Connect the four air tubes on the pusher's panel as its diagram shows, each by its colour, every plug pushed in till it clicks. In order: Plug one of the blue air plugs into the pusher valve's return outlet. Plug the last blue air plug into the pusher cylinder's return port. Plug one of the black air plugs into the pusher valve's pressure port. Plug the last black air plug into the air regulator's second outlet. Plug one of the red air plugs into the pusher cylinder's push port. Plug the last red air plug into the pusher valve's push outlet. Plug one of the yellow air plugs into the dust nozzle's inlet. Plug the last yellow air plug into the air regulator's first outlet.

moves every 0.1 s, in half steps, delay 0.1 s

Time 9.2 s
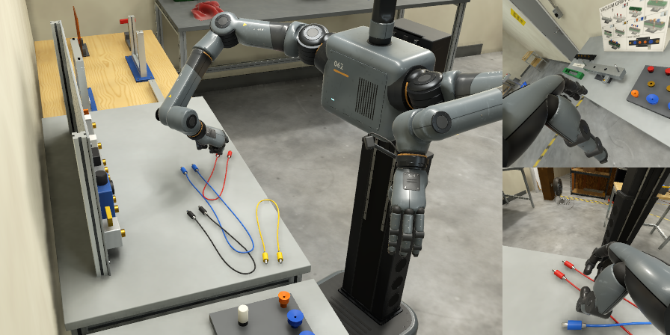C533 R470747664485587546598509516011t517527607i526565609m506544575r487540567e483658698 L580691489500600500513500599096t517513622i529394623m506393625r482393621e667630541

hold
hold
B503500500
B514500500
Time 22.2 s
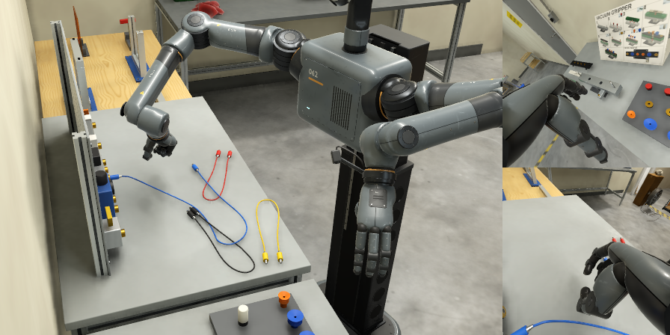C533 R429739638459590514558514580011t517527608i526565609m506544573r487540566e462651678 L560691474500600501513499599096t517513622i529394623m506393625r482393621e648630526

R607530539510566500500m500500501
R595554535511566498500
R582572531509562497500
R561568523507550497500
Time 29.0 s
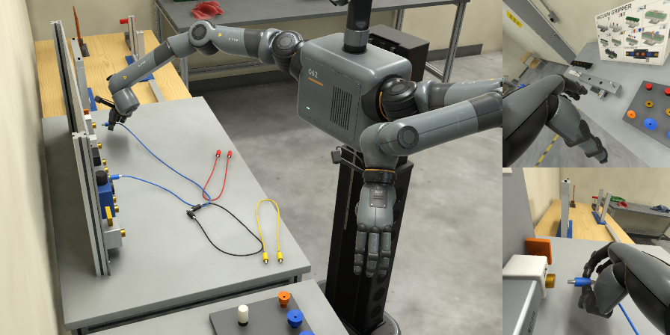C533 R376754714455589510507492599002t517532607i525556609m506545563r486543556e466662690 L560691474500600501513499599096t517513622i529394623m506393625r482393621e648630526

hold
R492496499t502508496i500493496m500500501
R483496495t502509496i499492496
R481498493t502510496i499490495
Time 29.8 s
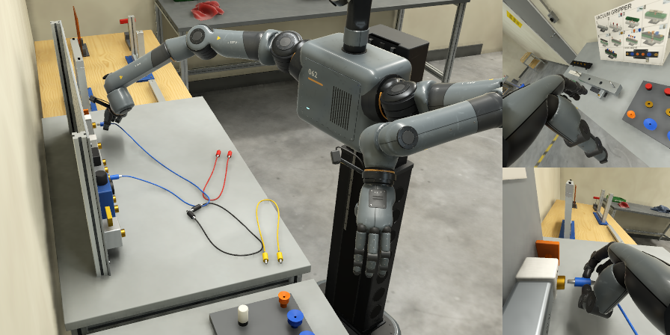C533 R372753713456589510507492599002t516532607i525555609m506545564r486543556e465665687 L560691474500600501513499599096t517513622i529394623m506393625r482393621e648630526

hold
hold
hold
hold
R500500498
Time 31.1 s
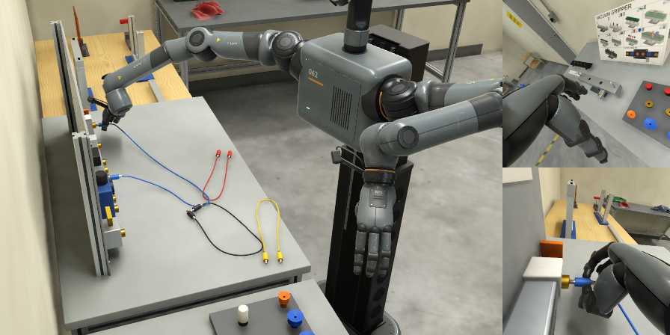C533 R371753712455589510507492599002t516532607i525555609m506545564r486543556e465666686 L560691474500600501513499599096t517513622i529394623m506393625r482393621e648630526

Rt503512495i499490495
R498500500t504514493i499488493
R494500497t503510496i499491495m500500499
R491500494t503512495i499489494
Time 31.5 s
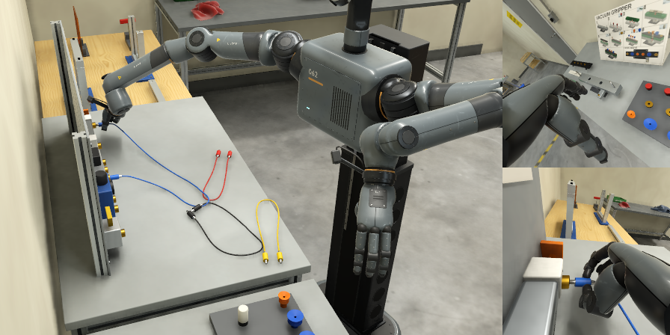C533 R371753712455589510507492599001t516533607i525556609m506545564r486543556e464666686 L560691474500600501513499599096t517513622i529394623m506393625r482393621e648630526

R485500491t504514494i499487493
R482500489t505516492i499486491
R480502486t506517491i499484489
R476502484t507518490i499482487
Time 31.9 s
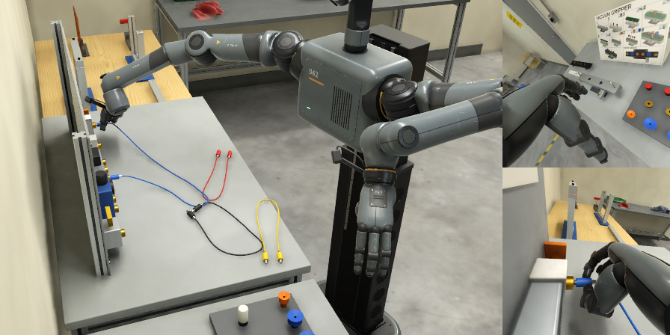C533 R369753712456589511508492599000t514534607i525556609m506545563r486543556e464668684 L560691474500600501513499599096t517513622i529394623m506393625r482393621e648630526

R478502484t508519490i499481487 L498500498
hold
R493502491
R501502494
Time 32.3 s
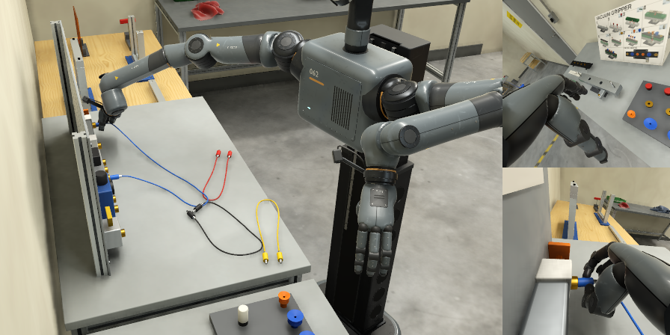C533 R368753711455589511508492599000t513535606i525556609m506545563r486543556e463670681 L561691474500600501513499599096t517513622i529394623m506393625r482393621e648630526

R503502496
R504502499 L498502498
R504502499
R502502500 L498502500
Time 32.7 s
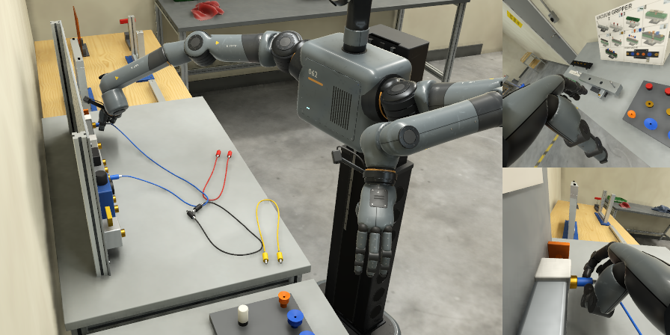C533 R368753711455589510507492599000t514534607i525556609m506545563r486543556e464668683 L561691474500600501513499599096t517513622i529394623m506393625r482393621e648630526

L498500500
R502502500 L498500500
L498500500
Rt506514493i499485490
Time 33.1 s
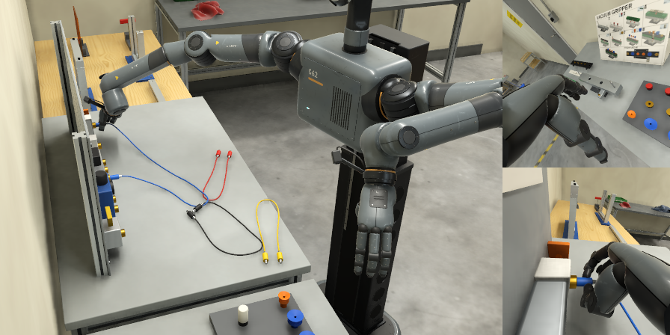C533 R368753711455589510507493599000t514534607i525556609m506545563r486543556e464668683 L560691474500600501513499599096t517513622i529394623m506393625r482393621e648630526

Rt502505498i500494497
R500500500t500499500i500501500
Rt500499500
R502498500t500499500i500502500
R512476502500498500500t500498500i500502500
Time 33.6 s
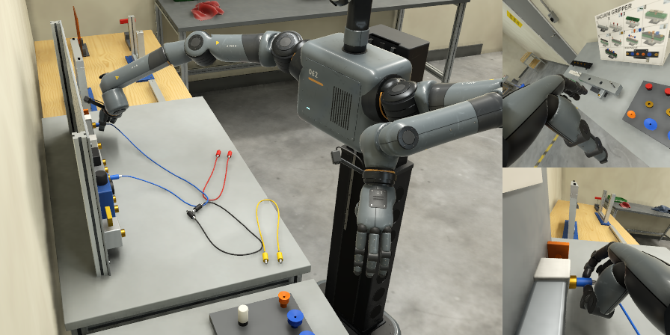C533 R368753711455589510507492599003t514532607i525558610m506545563r486543556e464668684 L560691474500600501513499599096t517513622i529394623m506393625r482393621e648630526

R526450501500494500500t501495500i501507500m500499502r500499502 L502498500
R550440482498488500500t502494500i501508499m500500506r500499505 L504498501
R572444460496486501500t503497500i501506499m500500506r500499505
R582460437496484501500m500500506r500499505
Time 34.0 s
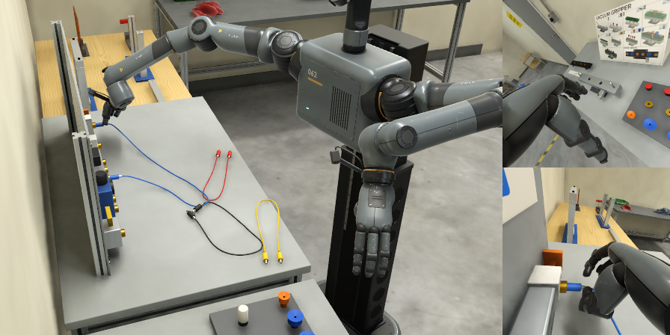C533 R374745710455589508503493600009t515528607i525563609m506544565r487542558e468656693 L560691474500600501513499599096t517513622i529394623m506393625r482393621e648630526

R581478423496482499500m500500506r500499505
R580490415496484499500r500499504
R580496415496484499500m500499504r500499503
R580498415496484499500r500499502
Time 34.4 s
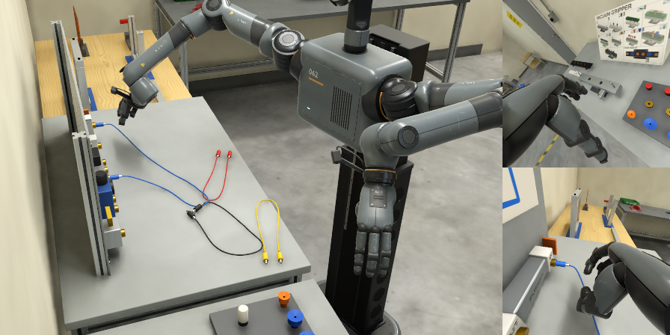C533 R392739694454589499490496599011t517527607i526566609m506544573r487541565e477645703 L560691474500600501513499599096t517513622i529394623m506393625r482393621e648630526

R582500415496484499500
R582500415496482499500
R582500415496482499500
R582502415496484499500
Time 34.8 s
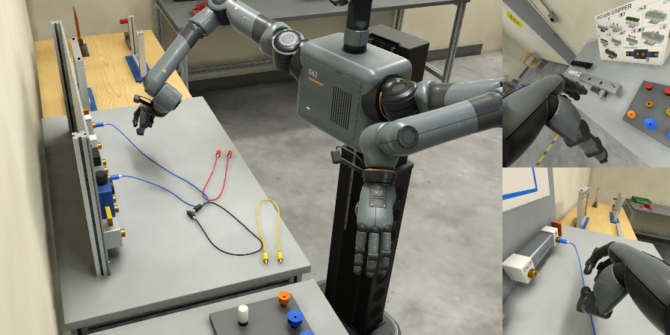C533 R410739676454588491478498597011t517527607i526566609m506543575r487540566e481642706 L560691474500600501513499599096t517513622i529394623m506393625r482393621e648630526

R582502415496484499500
R582502415496484497500e481500480
R582500417496484497500
R582498415496484499500
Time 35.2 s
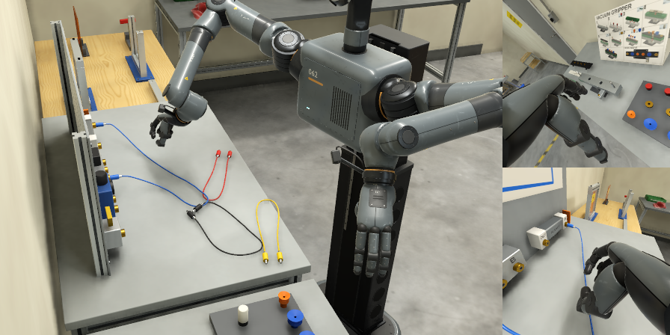C533 R428739657456588483466501594011t517527607i526566609m506543575r487540567e479642705 L560691474500600501513499599096t517513622i529394623m506393625r482393621e648630526

R582502417496484499500
R580502417496482497500
R582504417496482497500
R580516417494482497500
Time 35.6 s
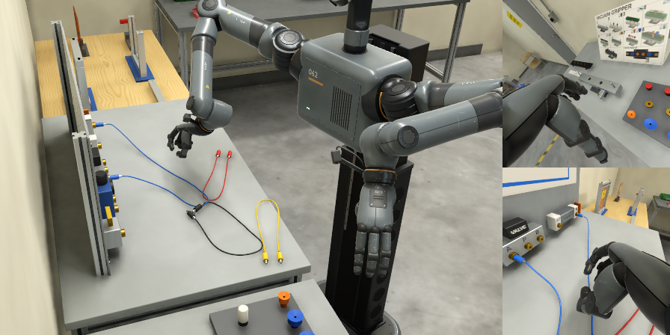C533 R446739638459588475454504589011t517527607i526566609m506543575r487540567e471646696 L560691474500600501513499599096t517513622i529394623m506393625r482393621e648630526

R577532420494482497500e453544412
R569552429496484499500
R560570437496484499500
R546566455496486497500
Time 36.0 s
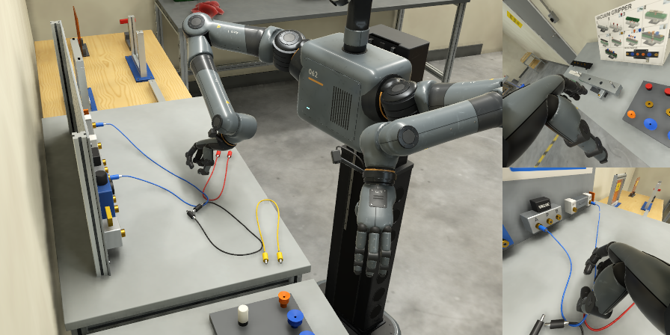C533 R462745621464587468443507582011t517527607i526566609m506543575r487540567e461656678 L560691474500600501513499599096t517513622i529394623m506393625r482393621e648630526

R532548471498490498500
R517526487
R505508497498498500500
R500500500
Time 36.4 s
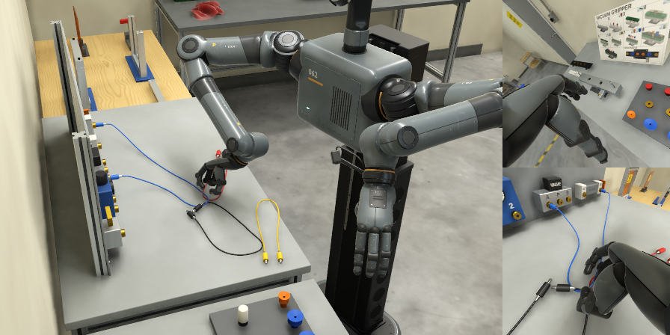C533 R470756613467587464437508577011t517527607i526566609m506543575r487540567e459666667 L560691474500600501513499599096t517513622i529394623m506393625r482393621e648630526

hold
R498502498
R486512485
R473526469500498500500
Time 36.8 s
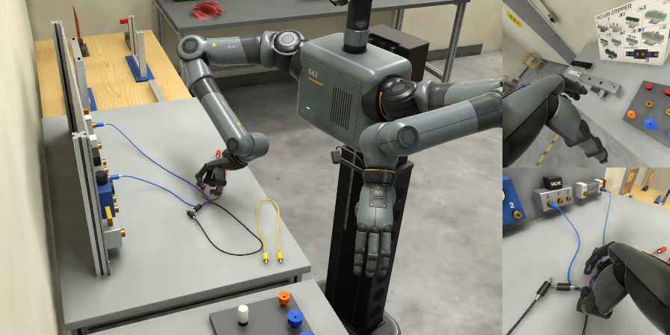C533 R470757613467587463437509577011t517527607i526566609m506543575r487540567e459666667 L560691474500600501513499599096t517513622i529394623m506393625r482393621e648630526

R468534464
R471536467500498500500
R483532481
R495526495
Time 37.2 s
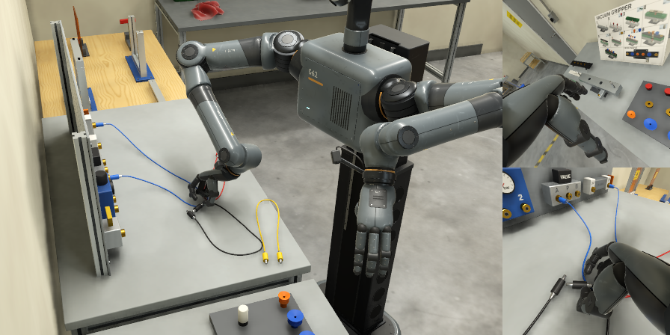C533 R463763606468587463436508576011t517527607i526566609m506543575r487540567e459670663 L560691474500600501513499599096t517513622i529394623m506393625r482393621e648630526

R503514505
R505504507
hold
hold
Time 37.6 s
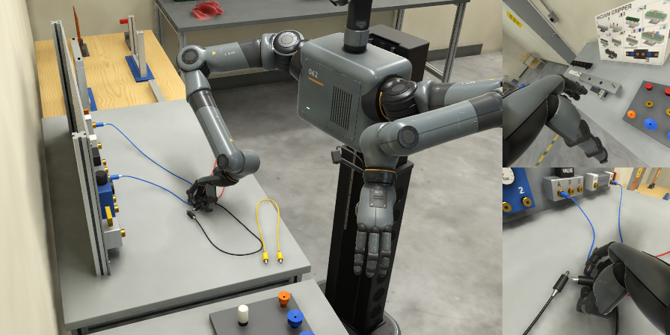C533 R463767606468587463436508576011t517527607i526566609m506543575r487540566e459672662 L560691474500600501513499599096t517513622i529394623m506393625r482393621e648630526

R502502502r500501501
Rt501503500i500497500
R502504502t500504500i499496500
Ri499496500
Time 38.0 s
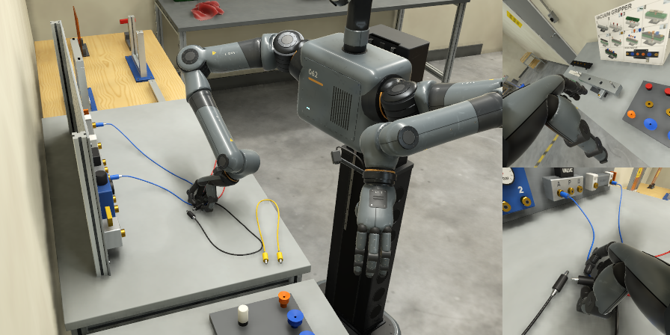C533 R463767606468587463436508576010t517528607i526565609m506543575r487540566e459672662 L560691474500600501513499599096t517513622i529394623m506393625r482393621e648630526

Ri500496500
Rt500502500i499496500
Ri499496500
Rt500502500i500501500
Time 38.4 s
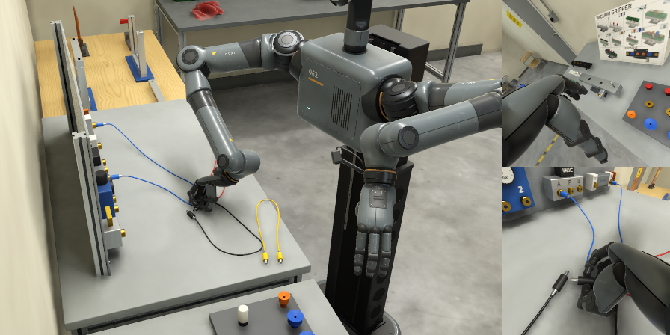C533 R463767606468587463436508576004t517532607i525560609m506543575r487540566e459672662 L560691474500600501513499599096t517513622i529394623m506393625r482393621e648630526

R502500502t501502499i500497498r500500499
R502496502t501508496i499491495m500500497r500500498
R502490502t502513494i499485493r500500497
R500482502t502514494i499486493m500500497r500500497
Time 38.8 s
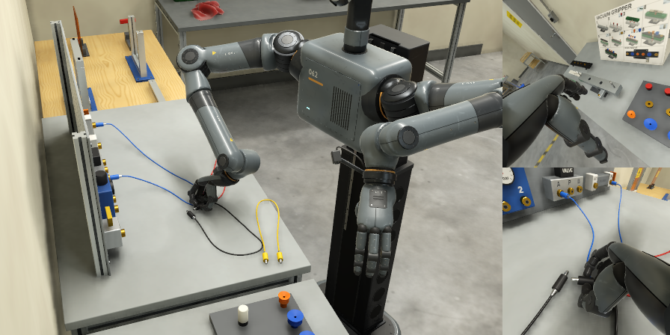C533 R463766606468587463436508576001t517533607i525558608m506543574r487540566e459672662 L560691474500600501513499599096t517513622i529394623m506393625r482393621e648630526

R500474500t503514494i499487493m500500497r500500497
R500468500i499487492m500500497r500500497
R500464500m500500497r500500497
R498468500t503509496i499491495m500500497r500500497
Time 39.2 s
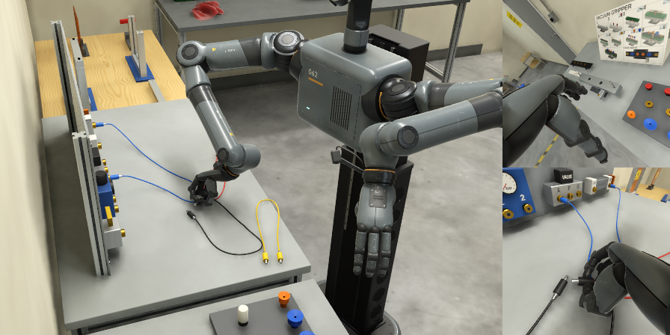C533 R463761606468587463436509576000t516534607i525557608m506543570r487540562e459669663 L560691474500600501513499599096t517513622i529394623m506393625r482393621e648630526

R500482500t502505498i499494497m500500497
Rm500500497r500501497
Rm500500497
Rt502506497
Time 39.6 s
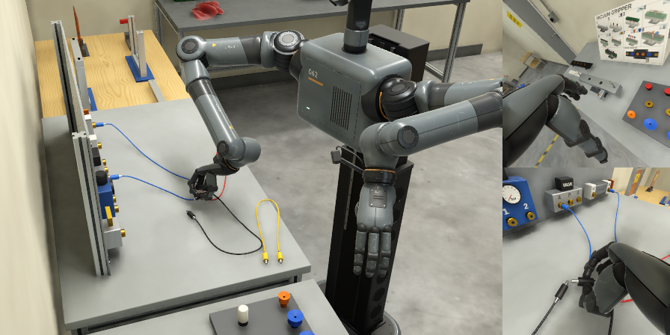C533 R463757606468587463436509576001t516533607i525557608m506544566r487541558e459666665 L560691474500600501513499599096t517513622i529394623m506393625r482393621e648630526

R495496503
R479478515499508496500m500501499r500501499
R463458528497516491500
R444442543496524489500t502507497r500501499
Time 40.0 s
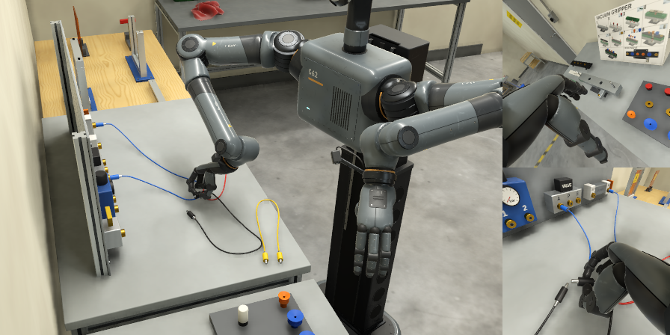C533 R461755608468587463438510578001t516533607i525557608m506544564r487542557e459664667 L560691474500600501513499599096t517513622i529394623m506393625r482393621e648630526

R427440554494530487500r500501500
R416454562492532486500t502508497i499493496
R411474565492532486500t502510496i499491495
R409494569492530486500t503510496
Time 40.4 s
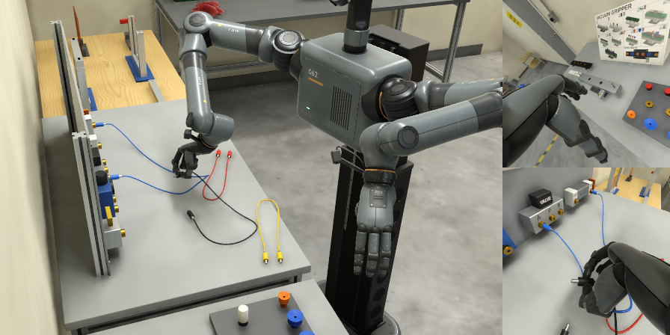C533 R447744619469589466457518588001t516533607i525557608m506544564r486543556e464652684 L560691474500600501513499599096t517513622i529394623m506393625r482393621e648630526

R407506569492530488500t503512495i499489494
R409512569490530490500i499489493
R407514567490530490500t504514493i499487492e511494516
R403524556490530490500e497502495
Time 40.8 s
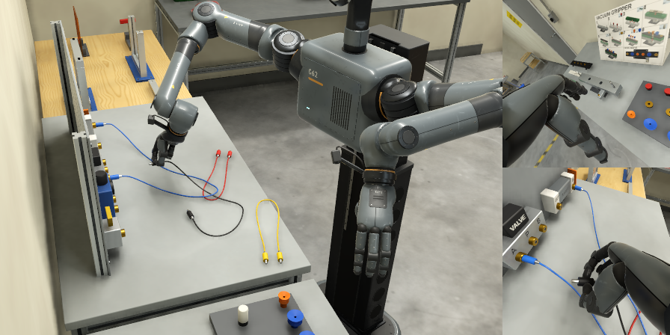C533 R427744634469589467480527594000t516534607i525557609m506544564r486543556e469649694 L560691474500600501513499599096t517513622i529394623m506393625r482393621e648630526

R404532536488530490500e483522479
R415538507489526492500
R431538486493520495500
R451522481
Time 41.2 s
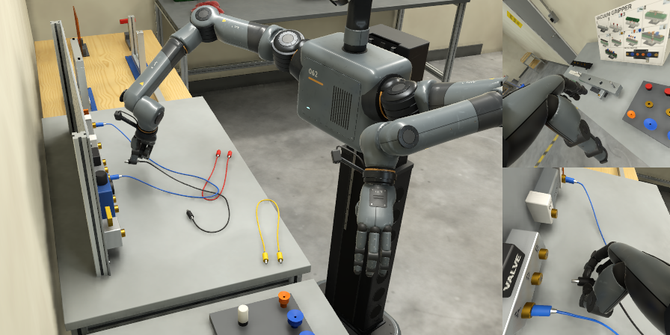C533 R407750642469589467503536593000t516534607i525557609m506544564r486543556e467652690 L560691474500600501513499599096t517513622i529394623m506393625r482393621e648630526

R470506487
R489498496500500502500
R498498500t503509496i499491495m500501499
Rt503505498i500494497
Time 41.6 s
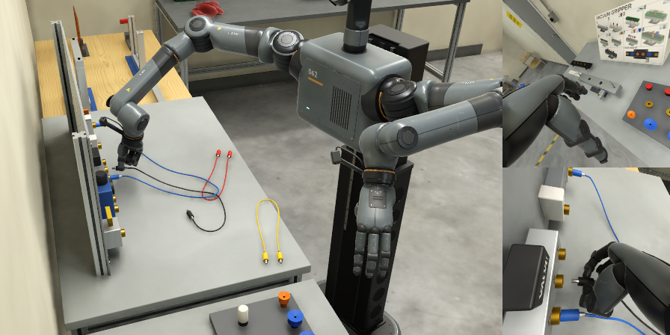C533 R399753638468589467508537592000t516534607i525557609m506544564r486543556e464657685 L560691474500600501513499599096t517513622i529394623m506393625r482393621e648630526

hold
R498502498t503507497i500493496
R491502496503500494500t502509496i499492495
R487502494504498491500
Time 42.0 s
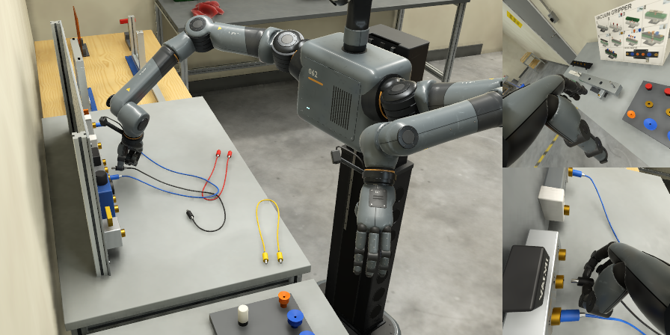C533 R399753638468589467508537592002t516533607i525557609m506545563r486543556e464657685 L560691474500600501513499599096t517513622i529394623m506393625r482393621e648630526

R491500494501498492500
hold
hold
hold
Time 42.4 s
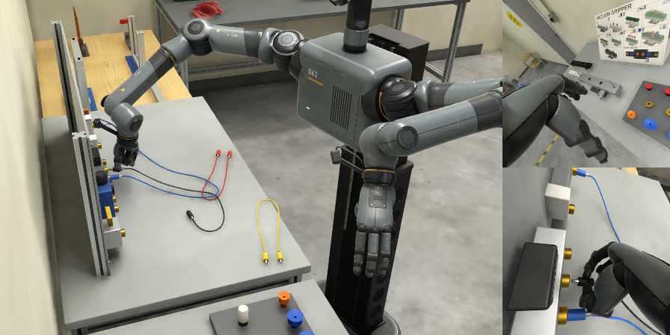C533 R397754638473591468509536593001t516533607i525557609m506545563r486543556e463658682 L560691474500600501513499599096t517513622i529394623m506393625r482393621e648630526

hold
R498500500
R496500497
R494498497
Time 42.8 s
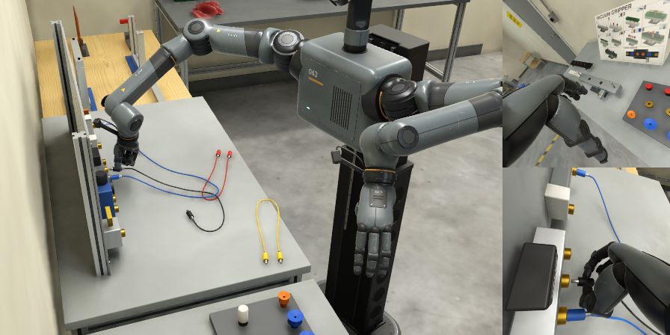C533 R397754638473591468509536593001t516533607i525557609m506545563r486543556e463659682 L560691474500600501513499599096t517513622i529394623m506393625r482393621e648630526

R492498499
R494500499
R496500497
hold
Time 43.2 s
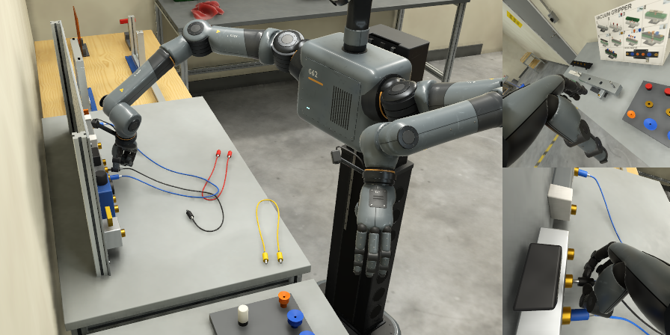C533 R396754637473591468509536593001t515533607i525557609m506545563r486543556e462659681 L560691474500600501513499599096t517513622i529394623m506393625r482393621e648630526

hold
R494498499t504511495i499489493m500500501
R489496496t504513494i499487492
R485496491t505515493i499486491
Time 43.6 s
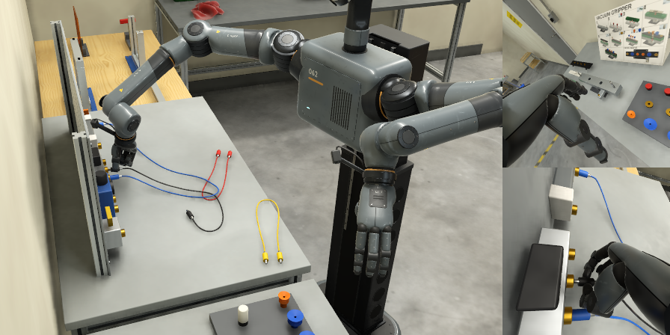C533 R395753637473591468509536593001t515533607i525556609m506545563r486543556e462659681 L560691474500600501513499599096t517513622i529394623m506393625r482393621e648630526

R482496489t505517491i499484489
R478496488t506518490i499482487
R476496488
hold
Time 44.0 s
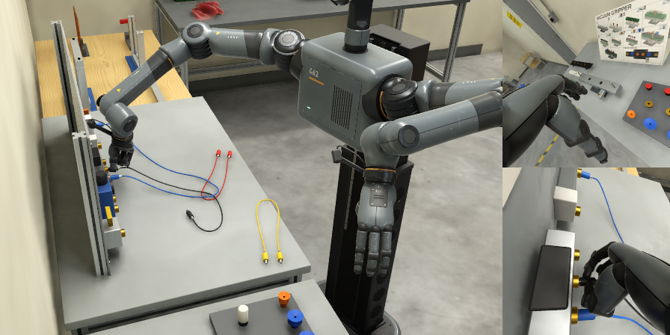C533 R393753636473591468509535593000t513535606i525557609m506545564r486543556e461660678 L560691474500600501513499599096t517513622i529394623m506393625r482393621e648630526

R488498490t507518491i498481488 L498502498
R493498493
R501498496
R502500498
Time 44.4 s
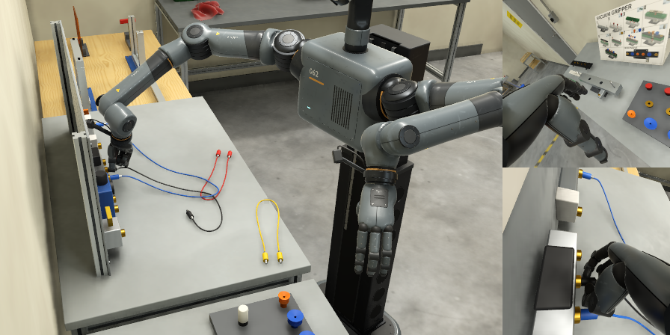C533 R393753636473591468509535593000t513536606i525557609m506545564r486543556e461661678 L561691474500600501513499599096t517513622i529394623m506393625r482393621e648630526

R504500501
R504500501 L498500500
L500500500
hold
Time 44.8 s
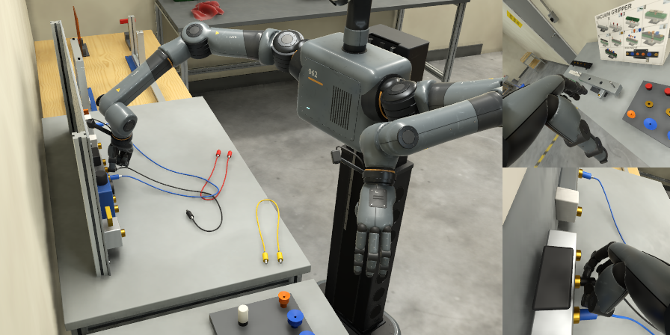C533 R393753636473591468509536593000t513535607i525557609m506545564r486543556e461660679 L560691474500600501513499599096t517513622i529394623m506393625r482393621e648630526

hold
Rt505514493i499485491
R500500498t502505498i500494497
Rt500499500i500501500
R502496500t500499500
R511478508502506500500t500498500i500502500
R526456513504514503500t500498500i500502500
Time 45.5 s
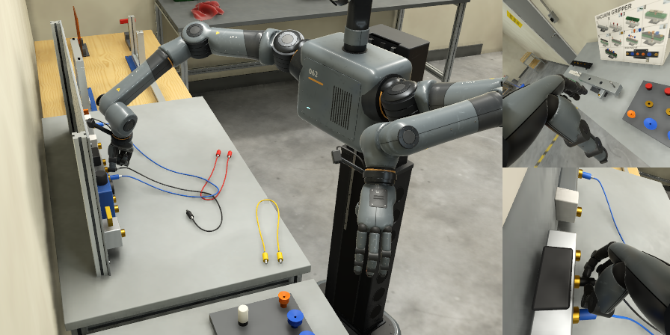C533 R393753636473591468509536593002t513534607i525558610m506545564r486543556e462660679 L560691474500600501513499599096t517513622i529394623m506393625r482393621e648630526

R552442493507528505500t501494500i501506499m500499502r500499502
R577444469511542506500t502494500i500507499m500499505r500499505
R589460443511548504500t503495500m500500506r500497507
R590480427514548502500i500502500m500500506r500498507
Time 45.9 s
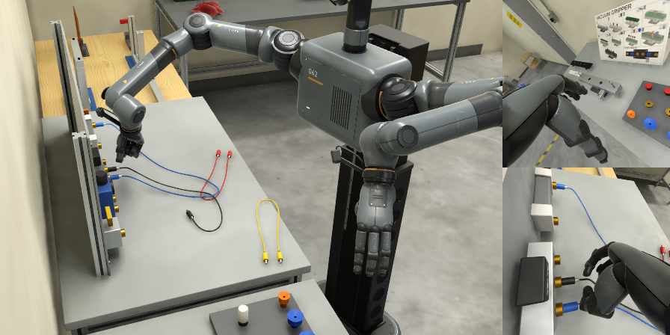C533 R403742635464591478526532591008t514529607i525563609m506545566r487542558e463654682 L560691474500600501513499599096t517513622i529394623m506393625r482393621e648630526

R589492422514546502500m500500505r500499505e480508431
R589498422514546502500t501500500m500499505r500500503
R591498423514546500500
R593500421513546498500t501500501r500500501
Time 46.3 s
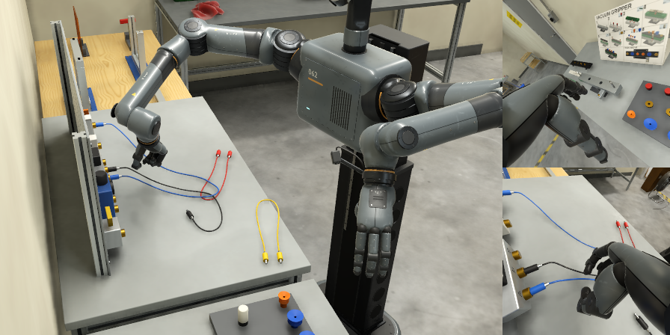C533 R422739620457590500555526580011t516527607i526565609m506544573r487540566e459655669 L560691474500600501513499599096t517513622i529394623m506393625r482393621e648630526

R591502421513546498500
R589508422513546496500
R586520426513548496500
R582536429513548494500
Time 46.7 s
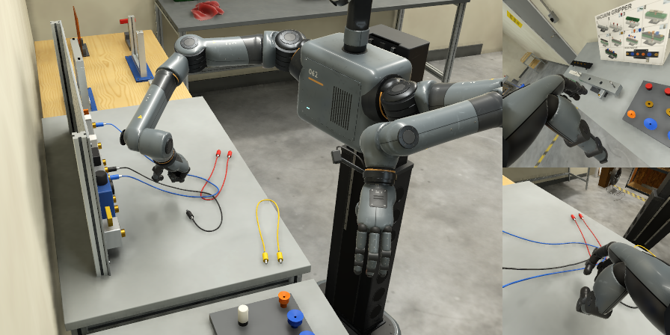C533 R442739604462590523579518558011t517527608i526565609m506544575r487540566e458662652 L560691474500600501513499599096t517513622i529394623m506393625r482393621e648630526

R572556438513548494500
R560572448511544494500
R545566461507534495500
R529546475503524496500
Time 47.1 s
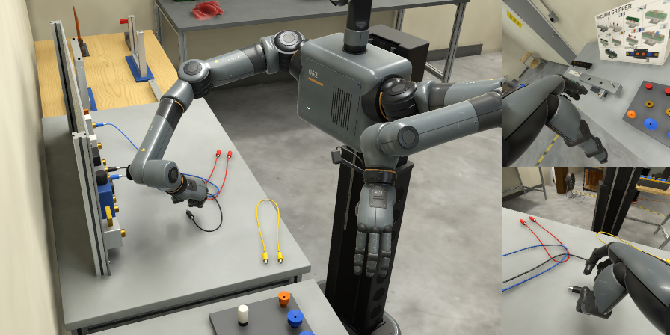C533 R459750591478587543595510529011t517527608i526565609m506544575r487540566e463676636 L560691474500600501513499599096t517513622i529394623m506393625r482393621e648630526

R512524488500512498500
hold
hold
hold
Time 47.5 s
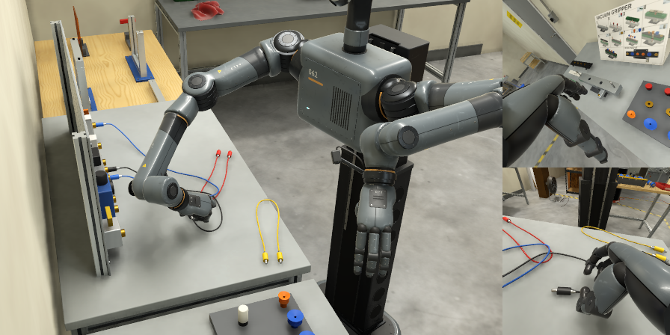C533 R463756587484587547598508518011t517527608i526565609m506544575r487540566e466681632 L560691474500600501513499599096t517513622i529394623m506393625r482393621e648630526

R500500500
hold
R494508509
R483522525
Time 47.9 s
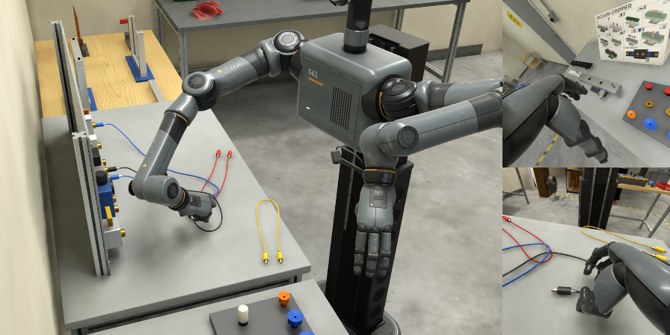C533 R463757587484587547598508518011t517527608i526565609m506544575r487540566e466681632 L560691474500600501513499599096t517513622i529394623m506393625r482393621e648630526

R478534533
R481538529
R488534520
R494526509
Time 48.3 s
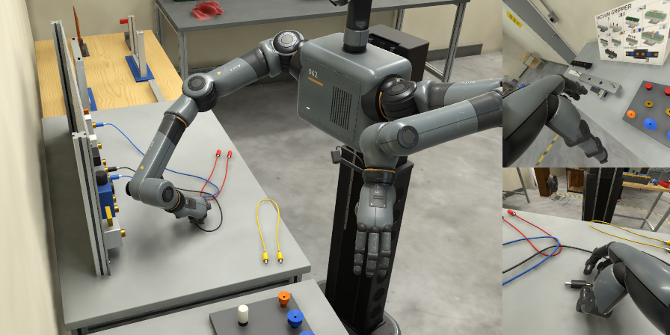C533 R459764593484587547598508518011t517527608i526565609m506544575r487540566e466683634 L560691474500600501513499599096t517513622i529394623m506393625r482393621e648630526

R500518502
R500508500498500502500
hold
hold
